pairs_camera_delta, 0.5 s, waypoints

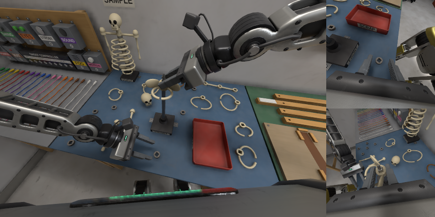R 5 -84 334, -73 21 65, 29 -76 58, 28. L -49 150 398, 76 46 46, -12 79 -60, 46. Base. Head -4 53. Camera 471, 0 -61 -80

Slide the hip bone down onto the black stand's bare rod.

R: position x=+0 y=+68 z=+91 rotation rx=-0.1 ry=+0.0 rz=+0.0 grip=-10 | L: position x=+14 y=+18 z=+20 rotation rx=-0.1 ry=-0.2 rz=-0.4 | base forward=+0 left=+0 turn_left=+0.0 | head pan=+0.0 tilt=-0.1
